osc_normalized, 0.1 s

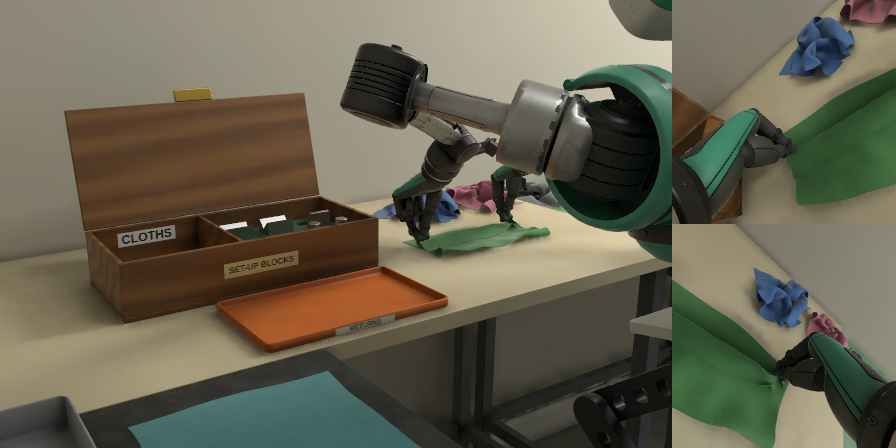R 575 -128 28, -1 0 -100, 100 4 -1, 0, tips 15 52 123, 24 49 125, 6 49 125, -10 43 56, -22 42 51. L 568 97 27, 0 0 -100, -100 -4 0, 0, tips 15 -49 124, 24 -46 124, 6 -48 125, -10 -43 56, -22 -41 51. Base. Camera -514 946 434, 82 -50 -27, -52 -85 -1

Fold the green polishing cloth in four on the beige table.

[0.008, -0.001, 0.038, -0.001, 0.001, 0.034, 1.00, -0.009, -0.136, 0.040, 0.008, 0.060, 0.009, 0.005, 0.071, 0.018, 0.000, -0.007, 0.023, 0.000, -0.004, 0.017, 0.008, -0.004, 0.036, 0.000, 0.000, -0.048, 1.00, -0.007, 0.122, 0.037, 0.013, -0.071, 0.017, 0.005, -0.069, 0.018, 0.000, 0.004, 0.023, 0.003, 0.004, 0.019, 0.000, 0.000, 0.000]
